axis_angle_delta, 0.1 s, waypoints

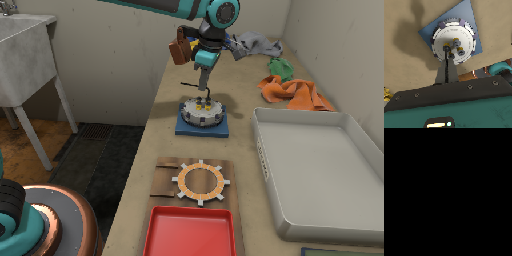R 703 19 121, -6 11 -99, -64 -77 -5, 4. Camera 421 -573 460, 31 73 -61, 93 -37 4

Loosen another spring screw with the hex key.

position: 0.1 0.1 0.7; rotation: -0.02 -0.04 -1.00 7.7; gripper: 0.0
